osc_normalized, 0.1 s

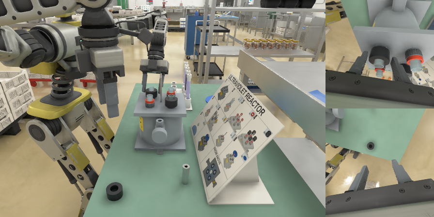R 420 -380 331, 0 0 -100, 71 -71 0, 58. L 366 33 197, 3 -50 -87, 100 6 1, 57. Base. Camera 641 -725 523, -26 85 -45, 96 29 1

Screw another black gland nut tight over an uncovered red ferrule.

[0.000, 0.000, 0.000, 0.000, 0.000, 0.000, -0.05, -0.004, -0.003, 0.003, -0.007, 0.003, 0.208, -0.03, 0.000, 0.000, 0.000]
